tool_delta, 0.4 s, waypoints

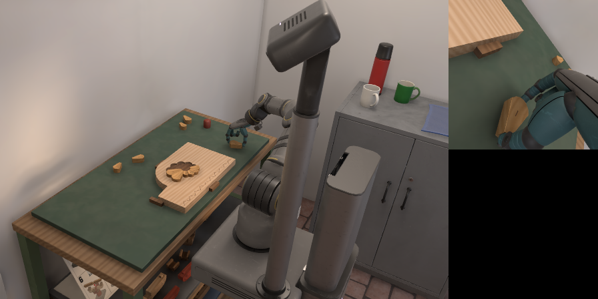R 108 903 1500, 0 100 0, -94 0 34, 32, tips 12 8 104, 13 68 105, 5 37 55. Base. Camera 948, 4 53 85, 100 -7 0

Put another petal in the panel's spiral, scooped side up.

R513506460499500499485t501508500i500491499m500501498 B500500500
